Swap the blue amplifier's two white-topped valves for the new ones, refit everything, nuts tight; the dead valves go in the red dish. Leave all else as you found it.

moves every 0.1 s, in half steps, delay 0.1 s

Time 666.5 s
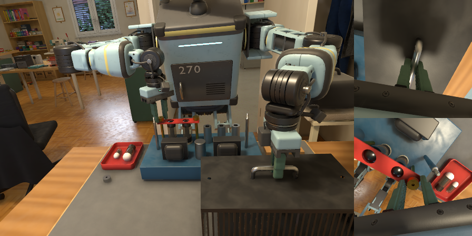C524 R481588433500600500427500431029e406529450 L555596357500600500490500400012e605537416

hold
hold
R500500500500548500471e500496500
R500500500500596500500
R500500500500616500500
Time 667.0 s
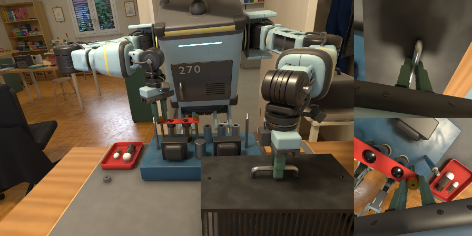C524 R481588433500600500416500445022e406529450 L555596357500600500490500400012e605537416

R500500500500616500500e502498499
R500500500500616500500
R500500500500616500500
R500500500500616500500e502500499
R500500500500618500500
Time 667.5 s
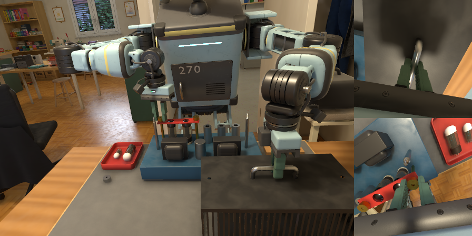C524 R481588433500600500412500547022e406529450 L555596357500600500490500400012e605537416

R500500500500616500500
R500500500500616500500e500500500
R500500500500616500500
R500500500500616500500
R500500500500616500500e502500499
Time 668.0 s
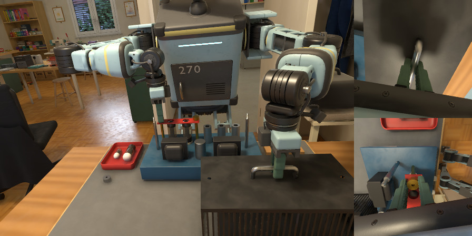C524 R481588433500600500499500600022e406529450 L555596357500600500490500400012e605537416

R500500500500616500500
R500500500500616500500
R500500500500616500500e500498500
R500500500500616500500
R500500500500614500500
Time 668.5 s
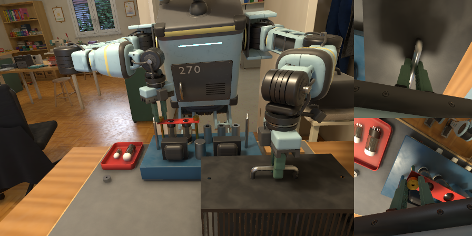C524 R481588433500600500587500549022e406530450 L555596357500600500490500400012e605537416

R500500500500616500500e498500501
R500500500500616500500
R500500500500616500500
R500500500500614500500e500500500
R500500500500616500500
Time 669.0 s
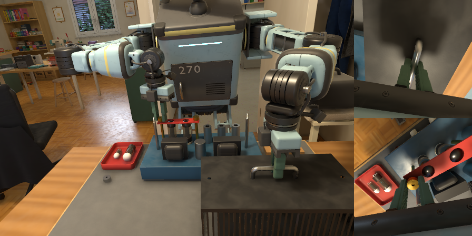C524 R481588433500600500585500447022e406530450 L555596357500600500490500400012e605537416

R500500500500616500500
R500500500500612500500e496500501
R500500500500578500500
R500500500500532500500
hold
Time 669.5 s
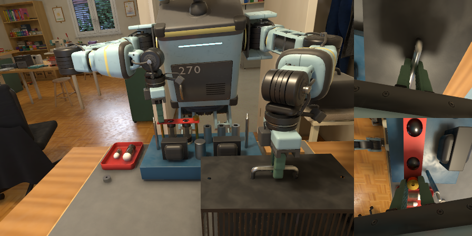C524 R481588433500600500514500401022e406530450 L555596357500600500490500400012e605537416

hold
R500500500500492500510
R500500500500476500508
R500500500500438500500
R500500500500402500500e500496500
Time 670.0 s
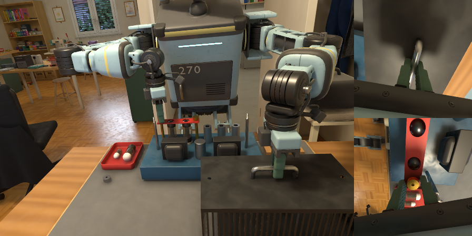C524 R481588433500600500526500404030e406530450 L555596357500600500490500400012e605537416

R500500500500384500500
R500500500500380500500
R499500502500380500500e498498501
R500500500500382500500
R500500500500380500500
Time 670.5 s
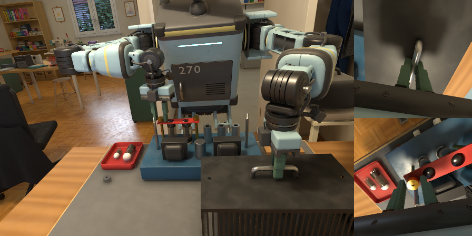C524 R481588433500600500597500476030e406530450 L555596357500600500490500400012e605537416

R500500500500380500500e502496499
R498500499500380500500
R500500500500382500500
R499500502500380500500e500498500
R500500500500380500500
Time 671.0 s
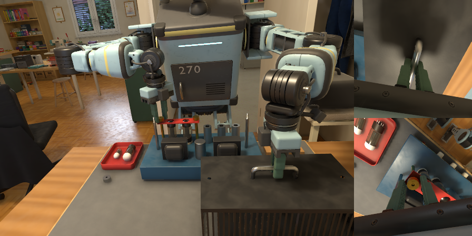C524 R481588433500600500565500576030e406530450 L555596357500600500490500400012e605537416

R500500500500380500500
R500500500500382500500e500496500
R500500500500380500500
R500500500500380500500
R500500500500382500500e502498499
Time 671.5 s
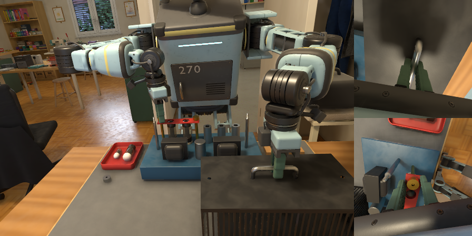C524 R481588433500600500461500592030e406529450 L555596357500600500490500400012e605537416

R500500500500380500500
R500500500500380500500
R500500500498380499500e495496503
R500500500499382498500
R500500500500380500500
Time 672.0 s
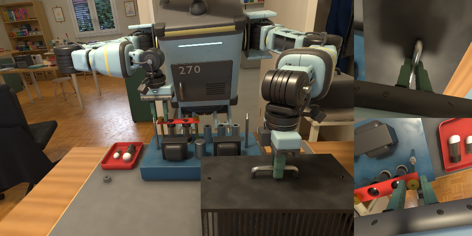C524 R481588433500600499400500507030e406529450 L555596357500600500490500400012e605537416

R500500500500380500500
R500500500500388500500e500494500
R500500500500430500500
R500498500500474500500
hold
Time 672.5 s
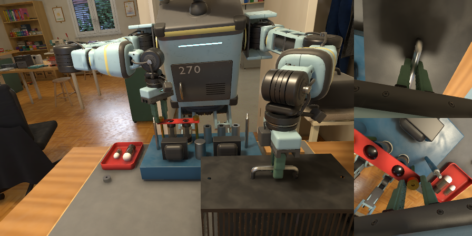C524 R481588433500600500430500429030e406528450 L555596357500600500490500400012e605537416

hold
R500500500500548500471
R500500500500594500500
R500500500500614500500e500500500
R500500500500616500500
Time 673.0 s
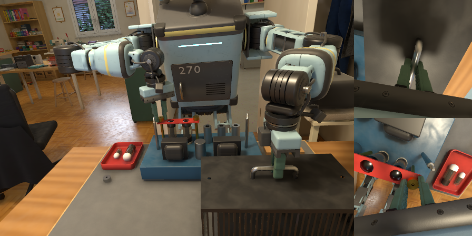C524 R481588433500600500406500465022e406529450 L555596357500600500490500400012e605537416

R500500500500616500500
R500502500500616500500e500500500
R500500500500616500500
R500500500500616500500
R500500500500616500500e502500499
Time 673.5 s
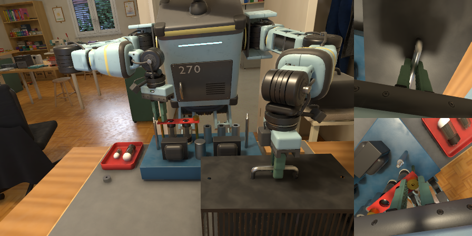C524 R481588433500600500424500565022e406529450 L555596357500600500490500400012e605537416

R500500500502616501500
R500500500502616501500
R500500500500616500500e502500499
R500500500500616500500
R500500500500614500500
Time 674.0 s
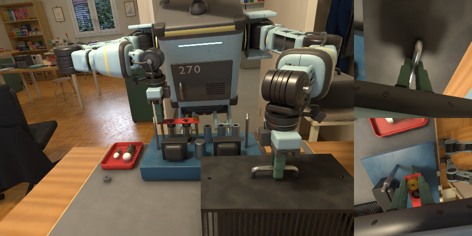C524 R481588433500600500510500599022e406529450 L555596357500600500490500400012e605537416

R500502500500616500500e500500500
R500502500500616500500
R500502500500616500500
R500502500500616500500e500500500
R500500500500616500500
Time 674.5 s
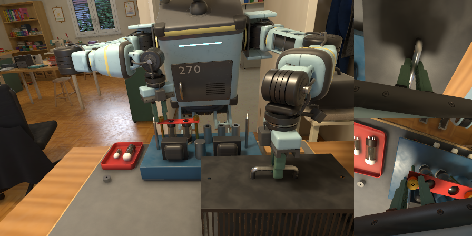C524 R481588433500600500596500529022e406530450 L555596357500600500490500400012e605537416

R500502500501616498500
R500502500501616498500e499502502
R500500500500614500500
R500500500500614500500
R500500500500614500500e502500499
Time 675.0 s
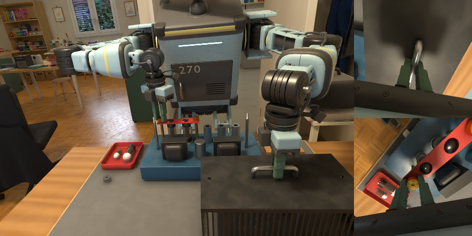C524 R481588433500600500572500430022e406530450 L555596357500600500490500400012e605537416

R500500500500612500500
R500500500500578500500
R500500500500532500500
hold
hold
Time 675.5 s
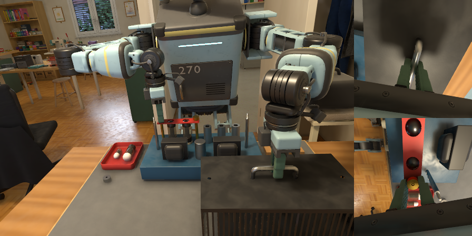C524 R481588433500600500514500401022e406531450 L555596357500600500490500400012e605537416

R500500500500492500510
R500500500500476500508
R500500500500438500500
R500500500500402500500e500494500
R500502500500386500500
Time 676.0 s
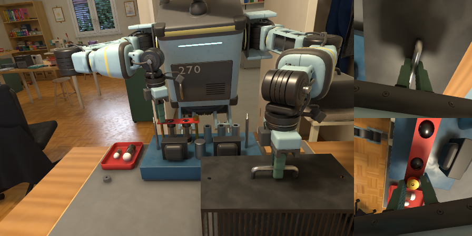C524 R481588433500600500544500410030e406531450 L555596357500600500490500400012e605537416

R500500500500382500500
R499500502500380500500e500496500
R499500502500380500500
R500500500500380500500
R500500500500380500500
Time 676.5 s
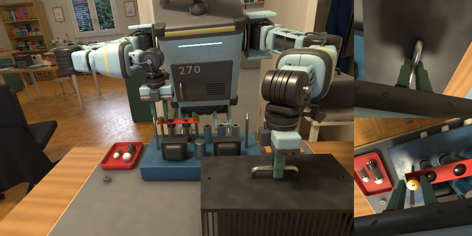C524 R481588433500600500600500498030e406530450 L555596357500600500490500400012e605537416

R500500500500380500500e500494500
R500500500500382500500
R500500500500380500500
R500500500500380500500
R500500500500380500500e498494499
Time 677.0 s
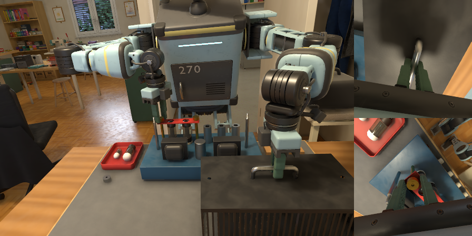C524 R481588433500600500546500589030e406530450 L555596357500600500490500400012e605537416

R500500500500380500500
R500500500498380499500
R500500500498380499500e498496501
R498500499500380500500
R500500500500382500500
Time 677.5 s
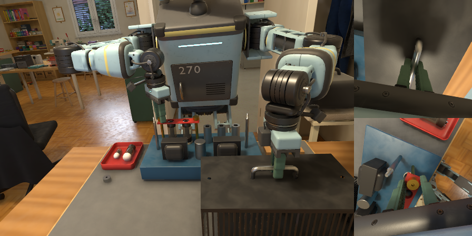C524 R481588433500600500441500581030e406529450 L555596357500600500490500400012e605537416

R500500500500382500500
R500500500500380500500e500496500
R500500500500378500500
R500500500498380499500
R500500500498380499500e498496501
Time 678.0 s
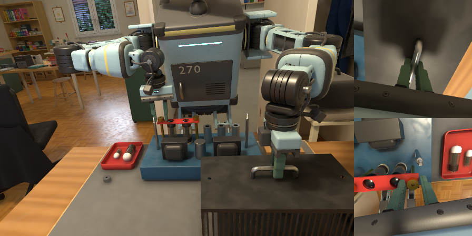C524 R481588433500600500401500484030e406529450 L555596357500600500490500400012e605537416

R500500500500388500500
R500500500500430500500
R500500500500474500500
hold
hold
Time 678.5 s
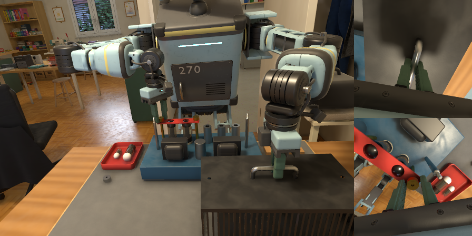C524 R481588433500600500431500428030e406529450 L555596357500600500490500400012e605537416

R500500500500548500470
R500500500500594500500e500498500
R500500500500614500500
R500500500500614500500
R500500500500616500500e502500499
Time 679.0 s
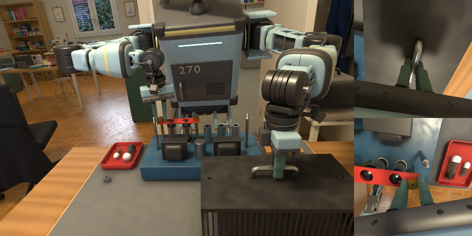C524 R481588433500600500401500485020e406529450 L555596357500600500490500400012e605537416

R500500500500616500500
R500500500500616500500
R500500500500616500500e500500500
R500500500500616500500
R500500500500616500500
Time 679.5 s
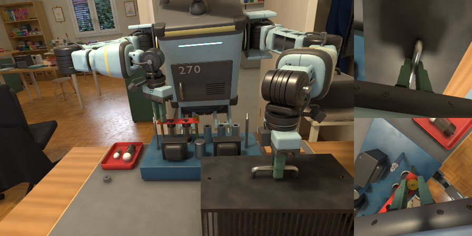C524 R481588433500600500431500573020e406529450 L555596357500600500490500400012e605537416

R500500500500616500500e502500499
R500500500500616500500
R500500500500616500500
R500500500500616500500e500498500
R500500500500616500500
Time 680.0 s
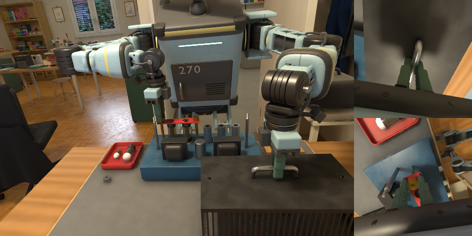C524 R481588433500600500541500591020e406530450 L555596357500600500490500400012e605537416

R500500500500616500500
R500500500501616498500e499500502
R500500500501616498500
R500500500500614500500
R500500500500616500500
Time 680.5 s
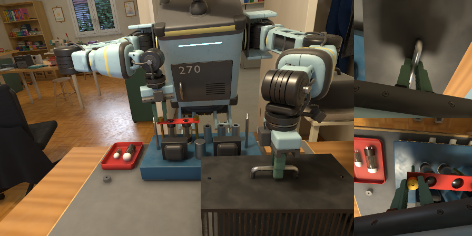C524 R481588433500600500600500509020e406530450 L555596357500600500490500400012e605537416

R500500500501616498500e499498502
R500500500501616498500
R500500500500616500500
R500500500500616500500e500502500
R500500500500614500500
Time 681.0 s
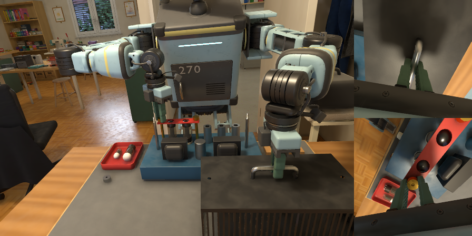C524 R481588433500600500556500417020e406530450 L555596357500600500490500400012e605537416

R500500500500578500500
R500500500500532500500
hold
hold
R500500500500490500510
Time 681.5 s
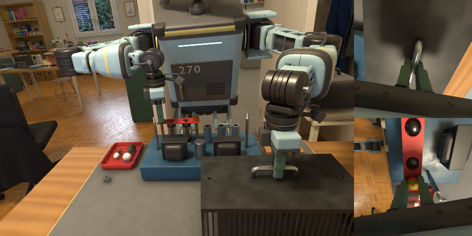C524 R481588433500600500513500401020e406531450 L555596357500600500490500400012e605537416

R500500500500476500509
R500500500500438500500e502494499
R500500500500402500500
R500498500500384500500
R499498502500380500500e500496500
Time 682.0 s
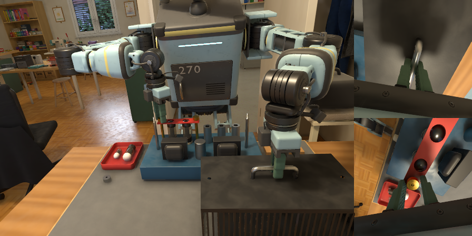C524 R481588433500600500562500422029e406530450 L555596357500600500490500400012e605537416

R499500502500380500500
R500500500500382500500
R500500500500380500500e500496500
R500500500500380500500
R500500500500382500500
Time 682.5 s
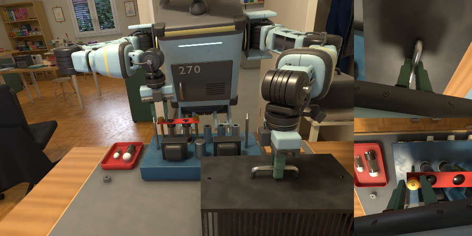C524 R481588433500600500598500520029e406530450 L555596357500600500490500400012e605537416

R500502500500380500500e502498499
R500500500500380500500
R500498500500380500500
R500500500500380500500e502498499
R500500500500382500500
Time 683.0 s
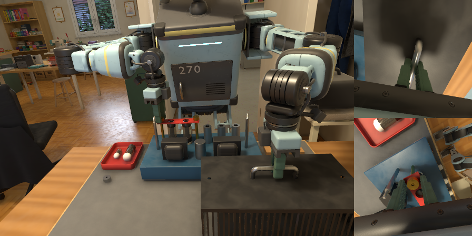C524 R481588433500600500526500597029e406530450 L555596357500600500490500400012e605537416

R500500500500380500500
R500500500500382500500e502496499
R500500500500382500500
R500500500498380499500
R500500500498380499500e498498501
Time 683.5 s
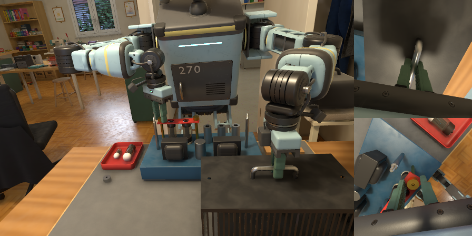C524 R481588433499600500425500566029e406529450 L555596357500600500490500400012e605537416

R500500500500382500500
R500500500500380500500
R500500500500380500500e498496501
R499500502500380500500
R500500500500388500500
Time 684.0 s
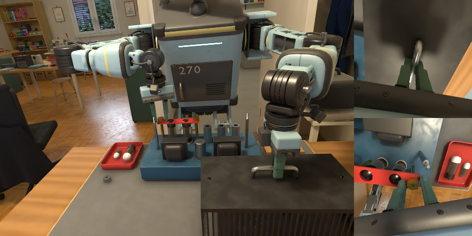C524 R481588433500600500407500463029e406529450 L555596357500600500490500400012e605537416

R500500500500428500500
hold
hold
hold
R500500500500544500471e500494500
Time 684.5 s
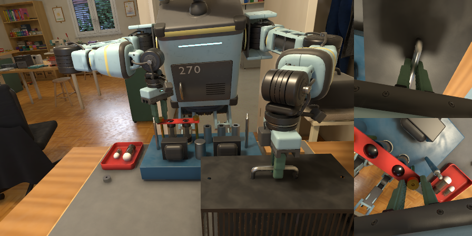C524 R481588433500600500431500428029e406529450 L555596357500600500490500400012e605537416

R500500500500590500500
R500500500500608500500
R500500500500608500500e500500500
R500500500500608500500
R500500500500608500500
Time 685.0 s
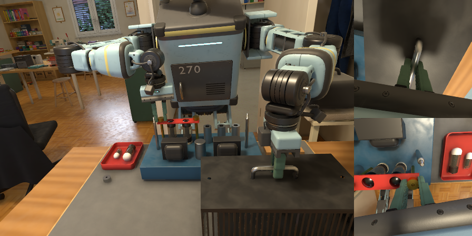C524 R481588433500600500400500502021e406529450 L555596357500600500490500400012e605537416

R500500500500608500500e502500499
R500500500500608500500
R500500500500610500500
R500500500500608500500e500500500
R500500500500608500500
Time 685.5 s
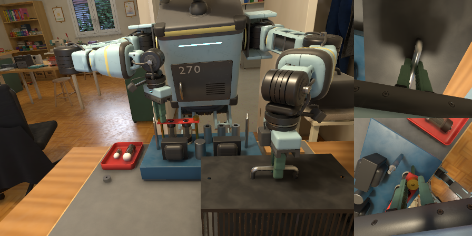C524 R481588433500600500448500585021e406530450 L555596357500600500490500400012e605537416

R500500500500608500500
R500500500500610500500e496500501
R500500500500610500500
R500500500500608500500
R500500500500604500500e498500501
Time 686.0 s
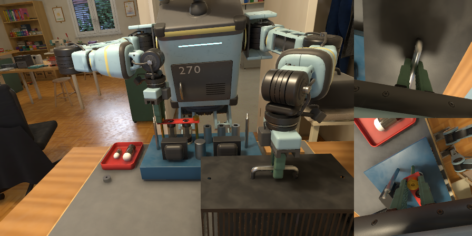C524 R481588433500600500544500590021e406530450 L555596357500600500490500400012e605537416

R500500500500582500500
R500500500500556500500
R500500500500542500500
R500500500500540500500
R500500500500540500500
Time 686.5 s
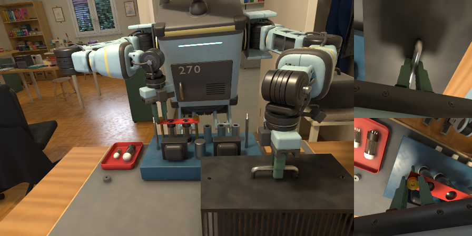C524 R481588433500600500588500548021e406530450 L555596357500600500490500400012e605537416

R500500500500540500500e496496501
R500500500500540500500
R500500500500540500500
R500500500500540500500
R500500500500540500500
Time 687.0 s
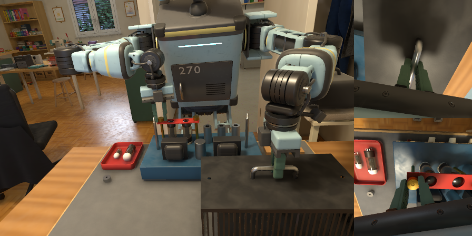C524 R481588433500600500599500512021e406530450 L555596357500600500490500400012e605537416

R500500500500540500500
R500500500500542500500
R500500500500542500500e498496501
R500500500500540500500
R500500500500530500500
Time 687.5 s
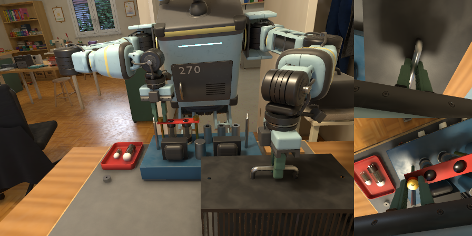C524 R481588433500600500597500476021e406530450 L555596357500600500490500400012e605537416

R500500500500520500500
R500500500500496500500 L500496500
hold
hold
hold
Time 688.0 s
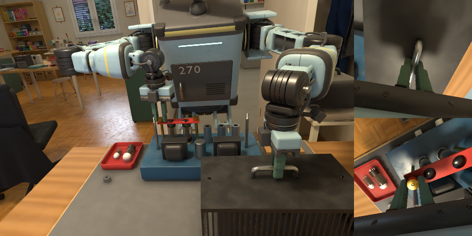C524 R481588433500600500595500470021e406530450 L555596357500600500490500400012e605537416

hold
R500500500500498500529
hold
R500500500500500500500
hold
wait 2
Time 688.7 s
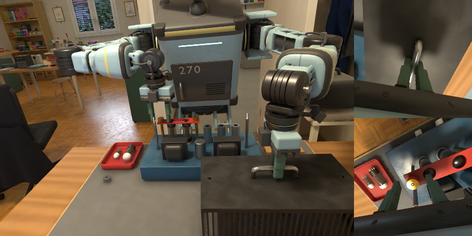C524 R481588433500600500596500471050e406530450 L555596357500600500490500400012e605537416

R499494502 L500492500
R499478502 L500482500
R495458496500498500500 L499464502
R481438486500490500500 L499446502
R462434474500478500500 L500430500
R438460461500456500500 L498414499
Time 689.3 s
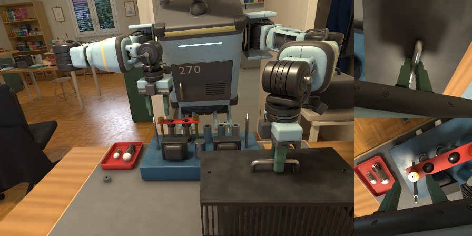C524 R479580431500600500597500474050e405526451 L555590357500600500490500400012e605534416

R421492450500436500500e460500545 L498402501
R418524447500428500500 L498398501500502500500
R423544450500428500500 L498398501e489446503
R431564457500428500500 L494398507e488444505
R438574461498430501500 L489400516499500502500e492450506
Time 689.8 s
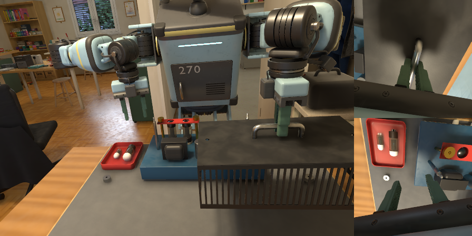C524 R460580419500600501596500528050e396527462 L555565357501600500489500401012e603522416

R440580464498430501500 L480410532e494456505
R440578462498432499500 L469420547e500454506
R440576462500434500500 L457436560500502500500e504450514
R442576464499434502500 L452454571e506448514
R446578465499436502500 L448478578e509464513
